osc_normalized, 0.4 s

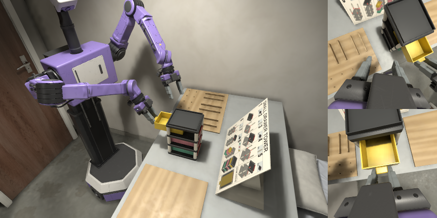R 532 32 170, 54 14 -83, 25 -97 0, 31. L 559 199 238, 45 -16 -88, -34 -94 0, 60. Base. Camera 1047 -519 821, -50 61 -62, 81 59 -7

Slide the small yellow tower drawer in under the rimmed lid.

[0.249, 0.067, -0.008, 0.000, 0.000, 0.000, 0.99, 0.000, 0.000, 0.000, 0.000, 0.000, 0.000, -0.28, 0.000, 0.000, 0.000]
